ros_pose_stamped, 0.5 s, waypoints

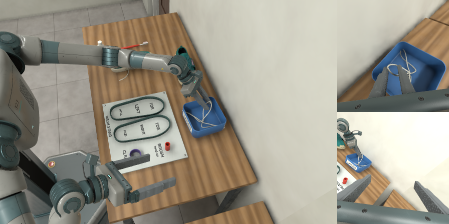R 534 -389 375, 90 20 -37, 36 -83 43, 128. L 865 -12 83, 49 -41 -77, -64 -77 0, 28. Base. Camera 482 -684 1114, 15 54 -83, 97 -26 1
right_pose: {position: {x: 0.5345, y: -0.3887, z: 0.3748}, orientation: {x: 0.779, y: 0.283, z: 0.555, w: 0.072}}
right_gripper: {position: 0.1280}
left_pose: {position: {x: 0.8652, y: -0.0117, z: 0.0829}, orientation: {x: 0.883, y: -0.322, z: 0.321, w: 0.115}}
left_gripper: {position: 0.0278}
base: {forward: 0.0000, left: 0.0000, turn_left: 0.000}

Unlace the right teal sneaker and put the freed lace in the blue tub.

right_pose: {position: {x: 0.5341, y: -0.3885, z: 0.3750}, orientation: {x: 0.779, y: 0.284, z: 0.555, w: 0.072}}
left_pose: {position: {x: 0.8475, y: 0.0029, z: 0.1340}, orientation: {x: 0.883, y: -0.322, z: 0.320, w: 0.116}}
base: {forward: 0.0000, left: -0.0001, turn_left: 0.000}
